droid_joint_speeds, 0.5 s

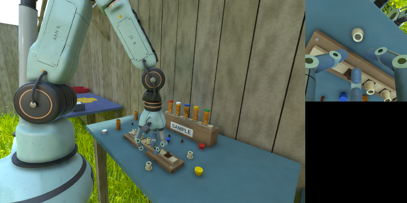R joints 35 6 139 11 29 -141, 244 -171 67, 1 2 -100, -12 99 2, 32, tips 0 -24 146, 21 12 146, -20 12 146. Torso joints 280. Base. Camera -57 -517 346, 64 74 -22, 76 -65 2

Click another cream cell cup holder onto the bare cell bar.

[0.10, 0.11, 0.08, 0.02, -0.18, -0.48, 0.77, 0.000, 0.000, 0.000, 0.000, 0.000, 0.000, 0.000, 0.000, 0.000, 0.000, 0.000, 0.000, 0.000]
